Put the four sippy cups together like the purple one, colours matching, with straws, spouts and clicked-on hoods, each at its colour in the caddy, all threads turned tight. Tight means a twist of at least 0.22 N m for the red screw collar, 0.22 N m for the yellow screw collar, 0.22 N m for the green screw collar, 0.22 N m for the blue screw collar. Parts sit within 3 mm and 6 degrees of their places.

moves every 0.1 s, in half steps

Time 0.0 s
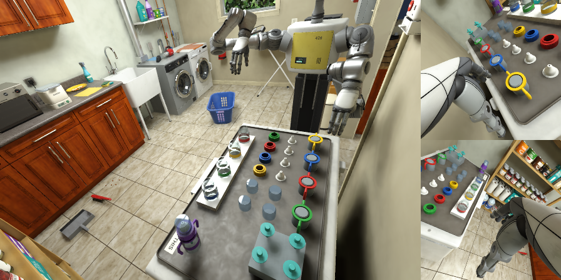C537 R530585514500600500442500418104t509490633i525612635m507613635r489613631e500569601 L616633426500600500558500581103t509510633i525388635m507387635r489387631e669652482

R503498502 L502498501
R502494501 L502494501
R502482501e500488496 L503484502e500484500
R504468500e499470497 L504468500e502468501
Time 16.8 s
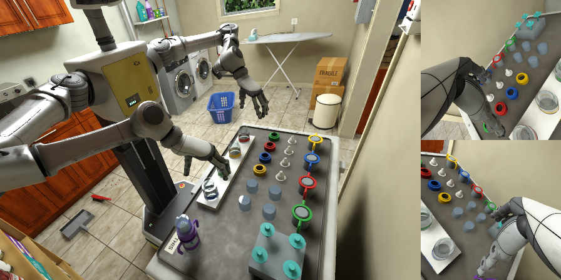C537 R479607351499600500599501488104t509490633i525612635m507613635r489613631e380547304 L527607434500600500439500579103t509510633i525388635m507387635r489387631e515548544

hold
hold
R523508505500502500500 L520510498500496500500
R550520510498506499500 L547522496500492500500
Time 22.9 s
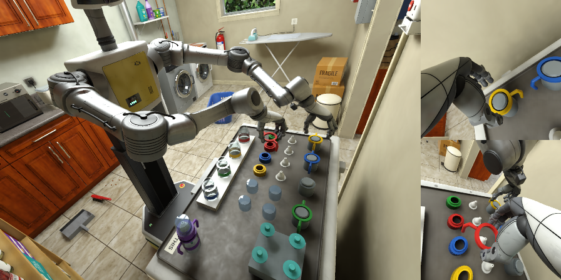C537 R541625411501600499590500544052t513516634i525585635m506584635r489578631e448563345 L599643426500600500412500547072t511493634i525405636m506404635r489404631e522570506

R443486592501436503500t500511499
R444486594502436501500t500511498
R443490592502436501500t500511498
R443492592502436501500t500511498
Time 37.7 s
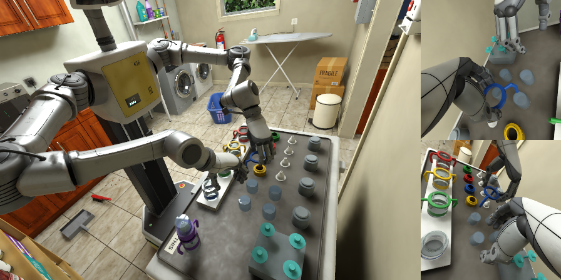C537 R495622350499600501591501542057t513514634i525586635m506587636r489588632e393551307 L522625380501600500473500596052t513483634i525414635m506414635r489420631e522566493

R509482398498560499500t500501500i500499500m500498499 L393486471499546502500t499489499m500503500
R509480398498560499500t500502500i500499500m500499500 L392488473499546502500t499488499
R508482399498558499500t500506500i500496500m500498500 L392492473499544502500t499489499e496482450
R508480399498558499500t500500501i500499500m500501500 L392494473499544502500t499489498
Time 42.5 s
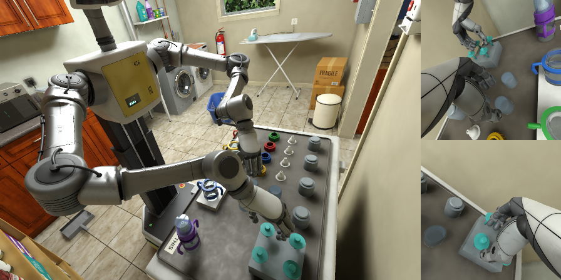C537 R520633320500600500589500454053t513516634i525585635m506585635r489586632e410567315 L516636377498600500477500597053t513484634i525414636m506414636r489416631e519575491

L592536526501450498500t500501500i500503500m500503500r500502500
L592536526499450497500t501496500i500505500m500505500r500502500
L593536525499450497500t500498500i500501500m500501500
L591536524499452497500t500493499i500503499m500501499e489528488
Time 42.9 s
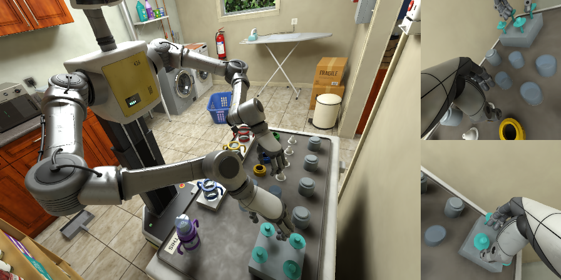C537 R520633320500600500589500454053t513516634i525585635m506585635r489586632e410567315 L534643382499600499447500585049t513482634i525417636m506417636r489418632e517583493

R499498502 L574534520501456498500t500499500i500501500m500502500
L554530515501464498500t500499500i500502500m500501500
L530518509499478497500t500501500i500499500
Li500500501m500501500
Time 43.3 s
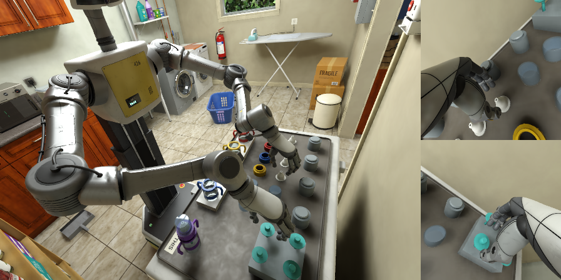C537 R521634320500600500589500454053t513516634i525585635m506585635r489586632e410568315 L549650385499600499425499566044t514480634i525419635m506418635r489418632e515587491

L499500502501498498500i500499500m500501500
Li500501500
hold
R497508501 L499498502
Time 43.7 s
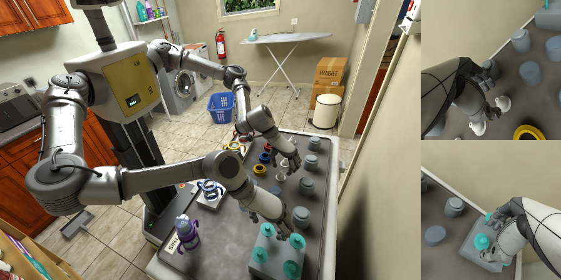C537 R520633320500600500589500454053t513516634i525585635m506585635r489586632e410568315 L549650385500600500424500565044t514480634i525419636m506419635r489418632e515587490

R496520500
R494530501
R496530502t500501500i500499500r500499500
R498522503t501504500i500496500m500496500r500496500
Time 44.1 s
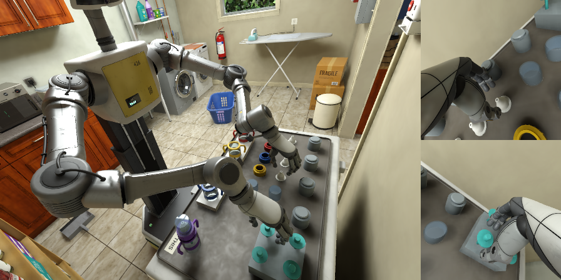C537 R520639320500600500589500455053t513516634i525585635m506585635r489586632e410571316 L549650385500600500424500565044t514480634i525419636m506419635r489418632e515587490

R499512502t501508500i500493500m500493500r500492500
Rt502510500i500490500m500490500r500490500
R499500502t500501500i500499500m501500500r500494500
Rt500505499i500497500m500499500r500495500
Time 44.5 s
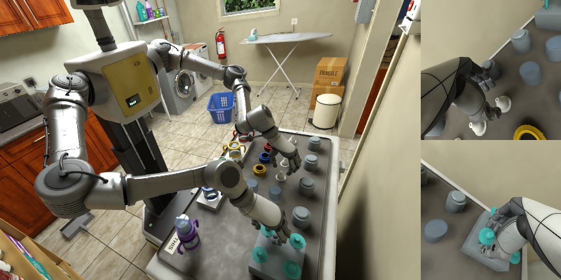C537 R520641320500600500589500454037t514524634i525577636m506577635r489577632e410572316 L549650385500600500424500565044t514480634i525419636m506419635r489418632e515587490

Rt500505499
Rt500505499r500497500
Rt500504500i500496499m500498500
R496480502t500504500
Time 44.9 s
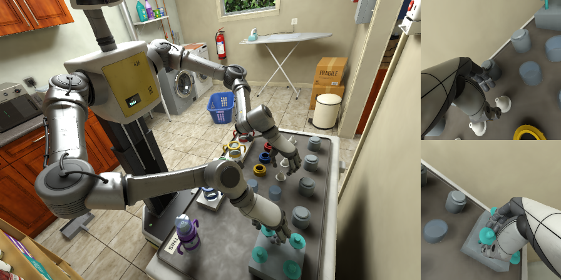C537 R520641320500600500589500454036t514525634i525577636m506577635r489573632e410572316 L549650385500600500424500565044t514480634i525419636m506419635r489418632e515587490

R496454502t500505499i499496499r500499500
R499424502t500506499m500498500r500498500e504452490
R498402503t500506499i499496500
R496392507 L498498503
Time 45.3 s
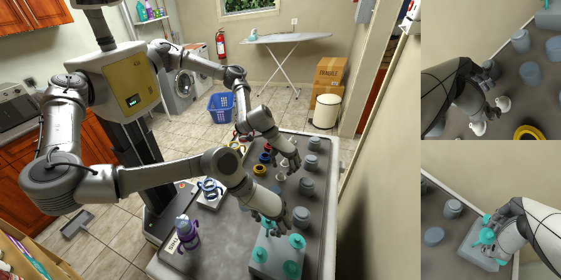C537 R520630320500600500589500454035t514525634i525577635m506576635r489571632e409564314 L549650385500600500424500565044t514480634i525419636m506419635r489418632e515587490

R489394514
R469420535500490500500
R444456560500476500500
R427486575501460503500e447478479
